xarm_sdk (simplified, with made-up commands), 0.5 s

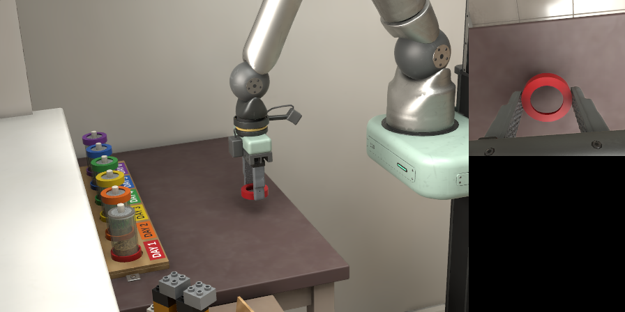R 442 62 48, 0 0 -100, 0 100 0, 54. Camera 842 1422 659, -24 -90 -36, -96 28 -5
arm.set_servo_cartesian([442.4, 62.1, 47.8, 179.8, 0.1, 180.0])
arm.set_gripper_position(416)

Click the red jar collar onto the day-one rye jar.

arm.set_servo_cartesian([526.1, 99.5, 110.2, 179.9, 0.0, 180.0])
arm.set_gripper_position(348)
